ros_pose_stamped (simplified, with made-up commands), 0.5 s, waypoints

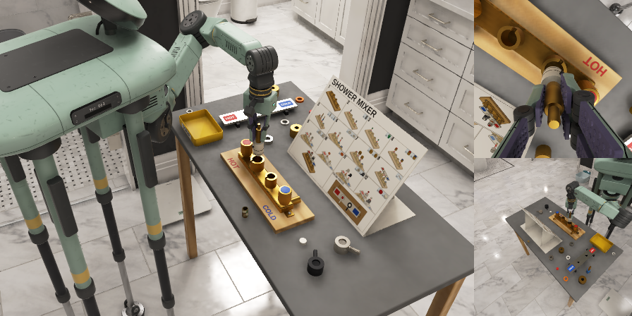R 453 -231 171, 0 0 -100, -30 96 0, 16. Base. Camera -396 -980 1022, 55 54 -64, 70 -71 0
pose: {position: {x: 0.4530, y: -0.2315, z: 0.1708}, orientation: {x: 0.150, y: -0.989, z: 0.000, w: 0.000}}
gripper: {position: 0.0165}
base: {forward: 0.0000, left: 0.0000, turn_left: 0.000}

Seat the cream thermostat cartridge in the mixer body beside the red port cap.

pose: {position: {x: 0.4511, y: -0.2313, z: 0.1560}, orientation: {x: 0.160, y: -0.987, z: 0.001, w: -0.001}}
gripper: {position: 0.0127}
